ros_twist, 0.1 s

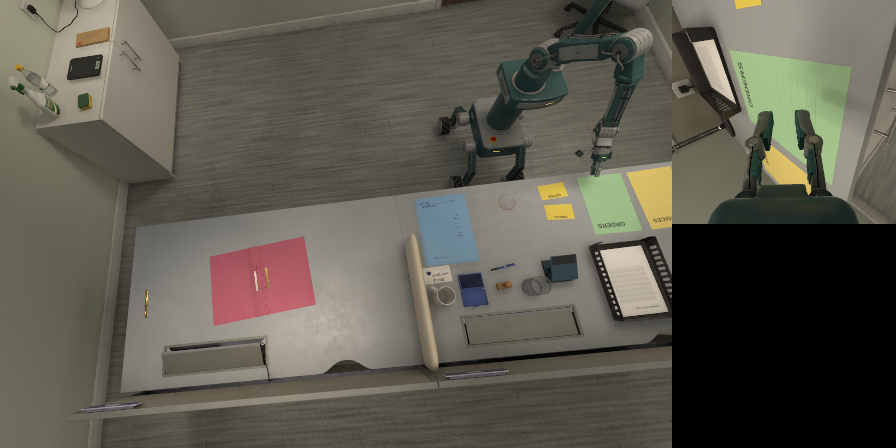R 574 177 826, 75 -4 -66, -66 4 -75, 20. Base. Camera 1166 -978 2302, -30 -6 -95, 7 99 -9

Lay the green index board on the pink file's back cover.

twist: {linear: {x: 0.134, y: 0.189, z: -0.071}, angular: {x: -0.05, y: -0.36, z: 0.15}}
gripper: {position: 0.020}
cmd_vel: {linear: {x: 0.000, y: 0.000}, angular: {z: 0.00}}
